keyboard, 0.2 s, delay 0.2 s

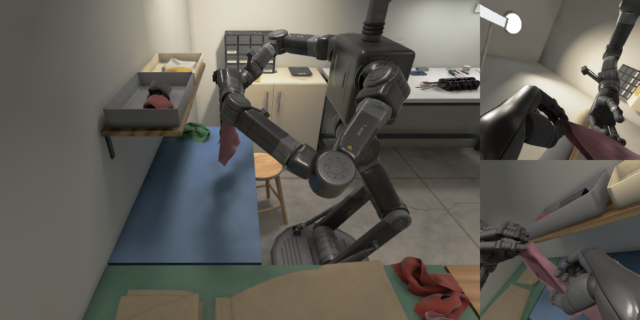R -21 416 1030, 17 32 -93, -98 0 -18, 23, tips 15 28 124, 21 65 125, 4 66 125, -13 66 122, -28 68 109. L -50 338 968, -37 45 81, -22 81 -54, 0, tips 14 -43 122, 22 -54 125, 4 -54 125, -13 -50 121, -28 -52 109. Base. Camera 1538, 0 55 84, 100 0 0

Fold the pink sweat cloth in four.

R> d1 r1 s12 e3 x5 index -1 -1 0
